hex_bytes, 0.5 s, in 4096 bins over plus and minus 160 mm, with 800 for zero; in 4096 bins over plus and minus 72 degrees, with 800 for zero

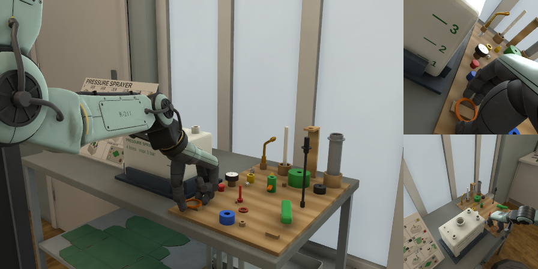R -23 356 775, 0 100 0, 73 0 68, 40, tips 20 26 149, 31 85 150, 8 84 150, -13 48 80. Base. Camera 385, 0 24 97, 100 1 0

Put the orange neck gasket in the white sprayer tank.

812800711800800800CC17FE82A7F67F97F58008008068048008007D5800800800
